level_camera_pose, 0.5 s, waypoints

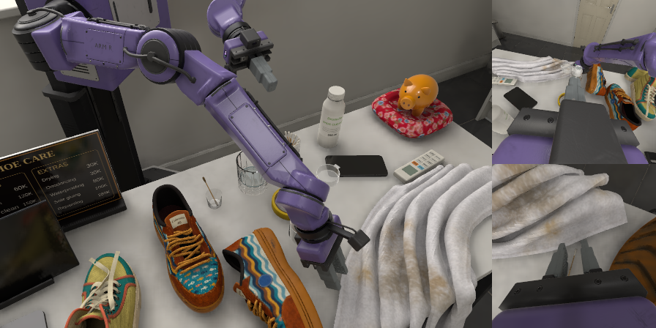R 174 688 379, 38 90 -22, -50 0 -87, 28. L 49 448 682, 47 28 -84, -87 0 -49, 0. Camera 721, 0 71 71, 100 0 0
R543672345538590478450500413028 L512612420547528416413500451000

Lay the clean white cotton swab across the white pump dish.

R544676344538590478450500413012
